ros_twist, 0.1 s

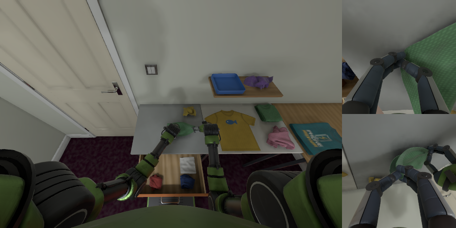R 518 -190 903, 36 44 -82, -48 84 24, 0, tips 0 -1 144, 12 2 146, -12 5 146. L 492 -28 815, -3 1 -100, 96 -27 -3, 0, tips 0 -1 141, 12 5 144, -12 0 145. Base. Head 0 55. Camera 103 -1 1693, 57 0 -82, 0 -100 0

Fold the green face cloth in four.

right_twist: {linear: {x: 0.000, y: 0.000, z: 0.000}, angular: {x: 0.00, y: 0.00, z: 0.00}}
right_gripper: {position: 0.000}
right_thumb: {thumb_x: 0.000, thumb_y: 0.000, thumb_z: 0.000}
right_index: {index_x: 0.000, index_y: 0.000, index_z: 0.000}
right_middle: {middle_x: 0.000, middle_y: 0.000, middle_z: 0.000}
left_twist: {linear: {x: 0.021, y: 0.000, z: 0.059}, angular: {x: 0.00, y: 0.00, z: 0.00}}
left_gripper: {position: 0.000}
left_thumb: {thumb_x: 0.000, thumb_y: 0.000, thumb_z: 0.000}
left_index: {index_x: 0.000, index_y: 0.000, index_z: 0.000}
left_middle: {middle_x: 0.000, middle_y: 0.000, middle_z: 0.000}
cmd_vel: {linear: {x: 0.000, y: 0.000}, angular: {z: 0.00}}
head: {pan: 0.00, tilt: 0.00}
